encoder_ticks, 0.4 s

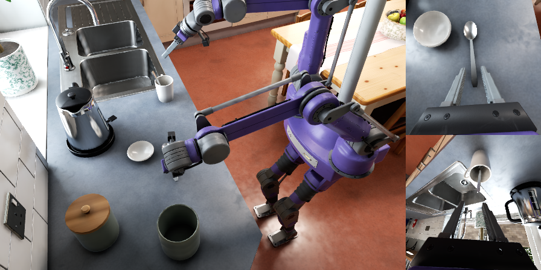R joints 14 -2 83 -19 47 33, 507 -371 233, 51 -40 -76, 62 78 0, 42. L joints -2 43 94 29 83 86, 619 40 23, -2 -49 -87, -100 4 0, 36. Torso joints 287. Camera 722 641 839, -23 -64 -73, -94 34 -1
2211,2024,2995,1832,2580,2427,42,2028,2536,3115,2380,2997,3025,36,287

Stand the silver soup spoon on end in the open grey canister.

2211,2025,2995,1832,2580,2428,42,2026,2542,3130,2379,2997,3027,36,287
